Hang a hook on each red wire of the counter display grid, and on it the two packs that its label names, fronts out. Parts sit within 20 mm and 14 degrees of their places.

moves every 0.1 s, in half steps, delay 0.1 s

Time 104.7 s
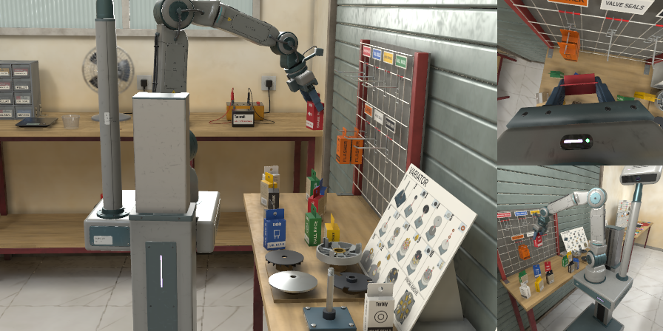C514 R556579759548587514529500404053e453508712

R525444591503522499500
R526446590502522501500e608520495
R530452583500518500500
R534460571500516500500
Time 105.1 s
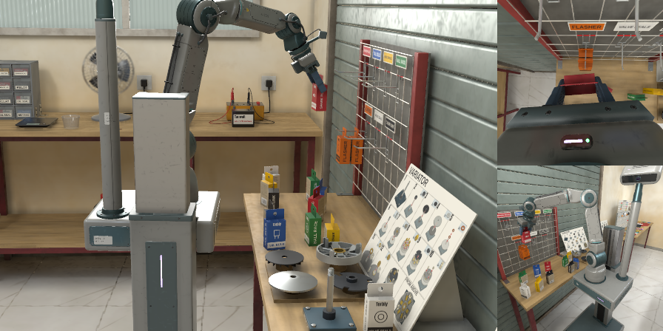C514 R561567778550587507515500401053e474512711

R531474551501512498500
R527488531501506498500
R519496511
R508498503
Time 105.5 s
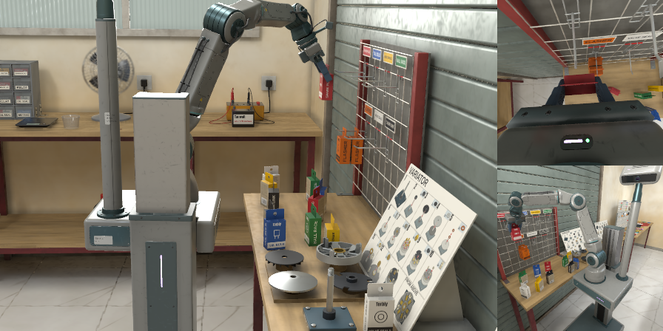C514 R568562788550586504508500400053e485517716

R502498501
hold
hold
hold
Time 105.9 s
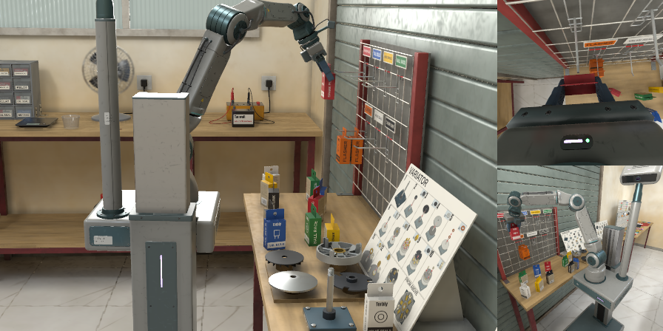C514 R568562788551586504508500400053e485517716

hold
R508504501
R518508502499502497500
R527510503
R527510503
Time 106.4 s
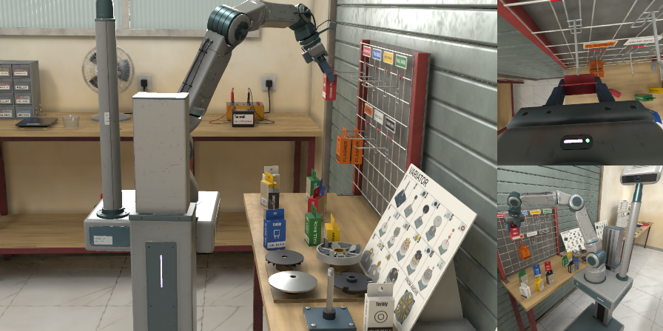C514 R571564788551586503507499400053e487518717

R527510501
R529510502
R537506504
R544504503e540524508
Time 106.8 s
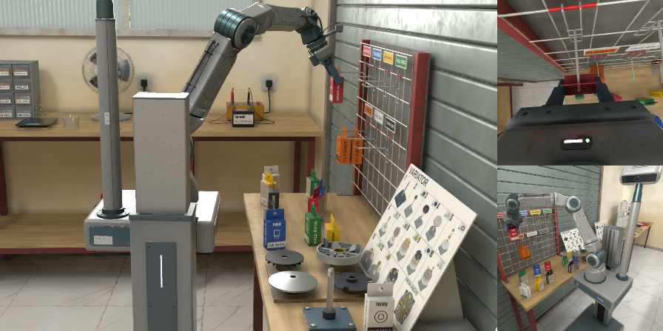C514 R577566789552586503507499400053e493521719

R550502503
R552502501
R541502504
R528504504
